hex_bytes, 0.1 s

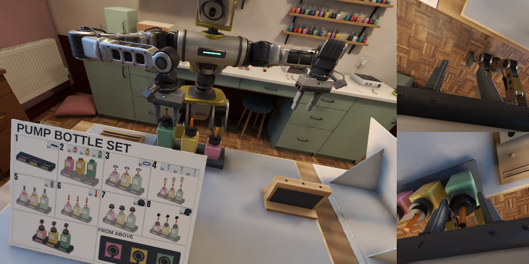R -71 370 516, 0 100 0, -97 0 24, 52. L 443 310 610, 0 100 0, -100 0 -4, 52. Base. Camera 533, 7 62 78, 99 -11 0

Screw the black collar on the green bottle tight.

800800800800800800A9880080080080080080086F800800800
